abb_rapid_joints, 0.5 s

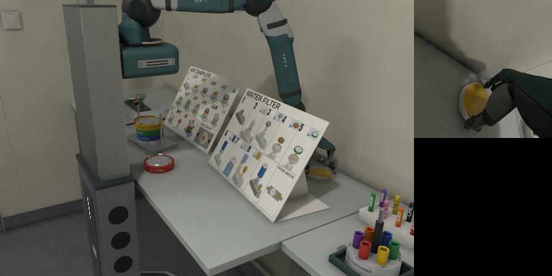R joints 33 79 86 -21 -14, 549 -310 868, -7 -13 -99, 93 -37 -2, 56, tips 15 -1 124, 16 96 127, 6 44 68. Torso joints 902. Base. Camera -342 -1092 1412, 46 81 -36, 87 -50 0
MoveAbsJ [33.0,79.3,85.5,-21.4,-13.9], vmax, fine, tool0;
g_MoveTo 56.3;
Set_thumb [15.1,-1.4,124.0];
Set_index [15.6,95.7,126.6];
Set_middle [6.2,44.2,67.5];
Set_torso [902.0];
Set_base [0.0,0.0,0.0];

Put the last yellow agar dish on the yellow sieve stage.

MoveAbsJ [32.9,77.4,87.2,-21.1,-13.9], vmax, fine, tool0;
g_MoveTo 39.5;
Set_thumb [15.8,10.5,125.0];
Set_index [15.6,87.7,127.6];
Set_middle [6.2,44.2,64.7];
